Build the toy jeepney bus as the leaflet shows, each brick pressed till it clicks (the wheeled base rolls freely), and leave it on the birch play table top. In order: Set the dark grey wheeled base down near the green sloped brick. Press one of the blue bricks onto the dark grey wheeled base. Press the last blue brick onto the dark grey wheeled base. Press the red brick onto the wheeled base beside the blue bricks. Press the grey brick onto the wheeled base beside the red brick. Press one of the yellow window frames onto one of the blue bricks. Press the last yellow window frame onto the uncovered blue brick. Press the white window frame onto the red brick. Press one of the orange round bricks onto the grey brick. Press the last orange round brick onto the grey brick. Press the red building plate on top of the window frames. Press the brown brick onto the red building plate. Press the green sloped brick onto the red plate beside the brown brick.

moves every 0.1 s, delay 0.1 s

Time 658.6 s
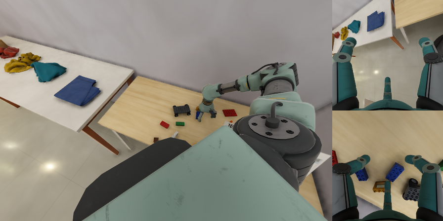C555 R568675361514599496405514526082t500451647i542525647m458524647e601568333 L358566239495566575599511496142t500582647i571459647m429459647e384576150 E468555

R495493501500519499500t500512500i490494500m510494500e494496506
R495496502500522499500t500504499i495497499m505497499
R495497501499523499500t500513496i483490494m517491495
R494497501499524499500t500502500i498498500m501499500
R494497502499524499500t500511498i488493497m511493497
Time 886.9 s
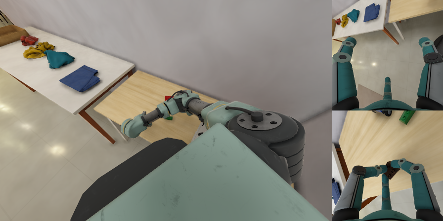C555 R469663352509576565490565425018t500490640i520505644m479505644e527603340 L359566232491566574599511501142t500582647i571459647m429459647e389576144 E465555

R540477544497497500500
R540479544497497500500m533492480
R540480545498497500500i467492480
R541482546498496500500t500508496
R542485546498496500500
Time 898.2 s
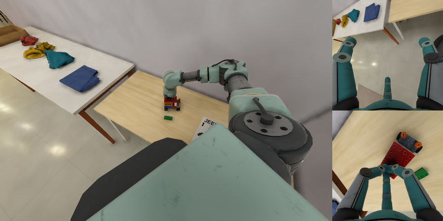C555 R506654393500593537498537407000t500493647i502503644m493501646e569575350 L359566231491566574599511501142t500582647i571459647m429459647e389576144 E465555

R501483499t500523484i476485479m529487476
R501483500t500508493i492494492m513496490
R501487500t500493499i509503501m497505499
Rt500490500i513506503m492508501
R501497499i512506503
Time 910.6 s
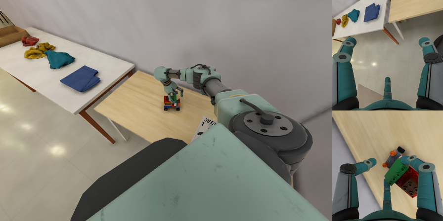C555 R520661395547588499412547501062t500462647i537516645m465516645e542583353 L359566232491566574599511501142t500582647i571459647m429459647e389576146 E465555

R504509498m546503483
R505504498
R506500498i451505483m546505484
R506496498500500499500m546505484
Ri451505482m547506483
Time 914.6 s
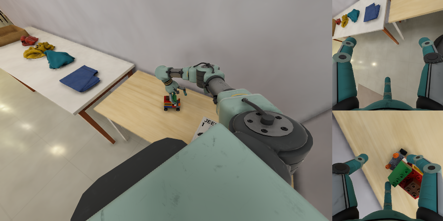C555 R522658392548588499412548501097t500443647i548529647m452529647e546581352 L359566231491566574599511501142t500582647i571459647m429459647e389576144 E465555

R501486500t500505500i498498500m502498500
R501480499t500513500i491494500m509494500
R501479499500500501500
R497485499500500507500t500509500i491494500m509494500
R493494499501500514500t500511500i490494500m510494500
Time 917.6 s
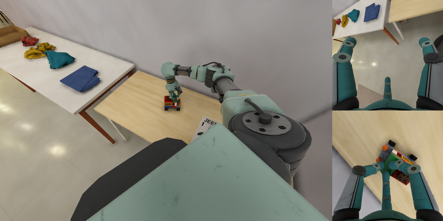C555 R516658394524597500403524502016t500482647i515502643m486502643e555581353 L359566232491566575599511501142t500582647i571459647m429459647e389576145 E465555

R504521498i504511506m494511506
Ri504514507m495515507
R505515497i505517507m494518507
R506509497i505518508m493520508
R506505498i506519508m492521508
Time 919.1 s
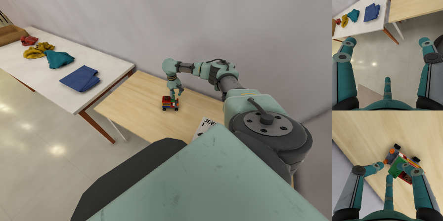C555 R518651392524597499403524502038t500478647i521520649m476518650e559576352 L359566231491566574599511501142t500582647i571459647m429459647e389576144 E465555

Ri501495498
Rm501498499
hold
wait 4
R500499499
hold
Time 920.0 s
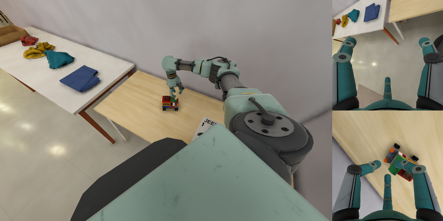C555 R518649392524597499403524502036t500474647i522513647m477513647e559576352 L359566231491566574599511501142t500582647i571459647m429459647e389576144 E465555

hold
R501499499
hold
R501498498t500498500i502500500m499501500
R501488494t500490500i509505500m491505500
R501475488t500482500i516509500m484509500
R499465475t500476500i522512500m478512500
R498461461t500474499i524514499m476514499
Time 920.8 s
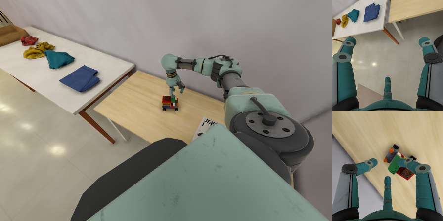C555 R517642388524597500403524502068t500457647i536521647m464521647e563572353 L359566231491566574599511501142t500582647i571459647m429459647e389576144 E465555

R497465454t500479499i519511499m481511499
R498471456
R499482469t500495500
R500491484499500500500i502501500
hold
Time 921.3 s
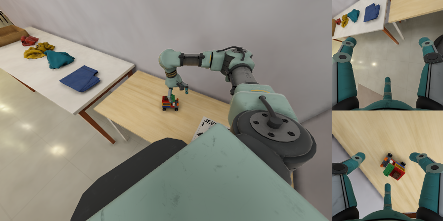C555 R516631373524597500403524502110t500436646i554531646m446531647e568565353 L359566231491566574599511501142t500582647i571459647m429459647e389576144 E465555

hold
hold
hold
hold
hold
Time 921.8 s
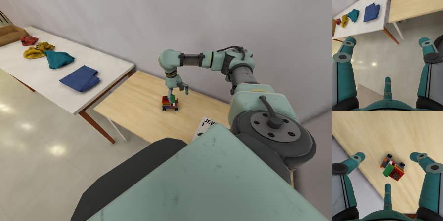C555 R516631373524597499403524502110t500436647i555532646m445531647e568565353 L359566231491566574599511501142t500582647i571459647m429459647e389576144 E465555

hold
hold
hold
hold
hold
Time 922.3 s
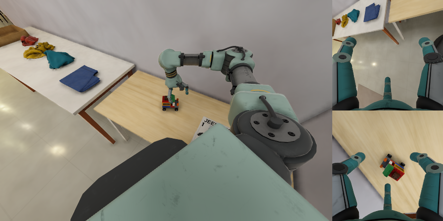C555 R516631373524597499403524502110t500436647i555532646m445531647e568565353 L359566231491566574599511501142t500582647i571459647m429459647e389576144 E465555

done
